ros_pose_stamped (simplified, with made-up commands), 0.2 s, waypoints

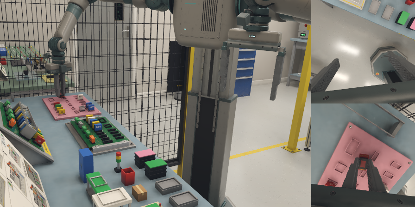R 294 -696 49, 0 0 -100, -99 14 0, 21. L 542 333 299, 0 0 -100, 0 -100 0, 128. Base. Camera 1381 531 514, -82 -48 -30, -52 86 4
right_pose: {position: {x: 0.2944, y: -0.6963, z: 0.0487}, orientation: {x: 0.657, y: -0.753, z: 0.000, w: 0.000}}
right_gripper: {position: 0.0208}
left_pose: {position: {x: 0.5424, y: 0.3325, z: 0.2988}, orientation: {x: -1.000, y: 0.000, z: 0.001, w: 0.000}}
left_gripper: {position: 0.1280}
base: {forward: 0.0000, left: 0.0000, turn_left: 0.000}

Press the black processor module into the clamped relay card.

right_pose: {position: {x: 0.3148, y: -0.6139, z: 0.0887}, orientation: {x: 0.654, y: -0.756, z: 0.001, w: 0.000}}
right_gripper: {position: 0.0000}
left_pose: {position: {x: 0.5422, y: 0.3337, z: 0.2986}, orientation: {x: -1.000, y: 0.000, z: 0.001, w: -0.001}}
base: {forward: 0.0000, left: -0.0002, turn_left: 0.000}
